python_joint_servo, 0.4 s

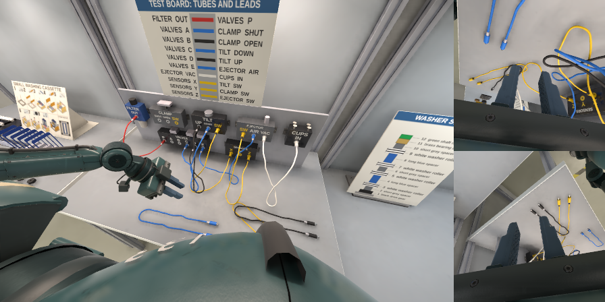R joints 120 118 -101 122 106 -97 -52, 260 -437 281, 19 34 -92, -88 47 -1, 28. L joints 75 88 -102 131 90 -42 -37, 320 242 142, 17 -51 -84, 95 30 1, 28. Torso joints 500. Base. Head 15 45. Camera 108 21 591, 68 18 -71, 26 -97 0
right.servo_j([2.099, 2.067, -1.761, 2.138, 1.842, -1.695, -0.912])
right.gripper.move(0.028)
left.servo_j([1.308, 1.538, -1.776, 2.293, 1.578, -0.738, -0.645])
left.gripper.move(0.028)
torso.move(0.500)
base.move(0.000, 0.000, 0.000)
head.move(0.262, 0.785)

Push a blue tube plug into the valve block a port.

right.servo_j([2.100, 2.067, -1.759, 2.139, 1.844, -1.697, -0.911])
left.servo_j([1.213, 1.217, -1.938, 2.234, 1.321, -0.553, -0.548])
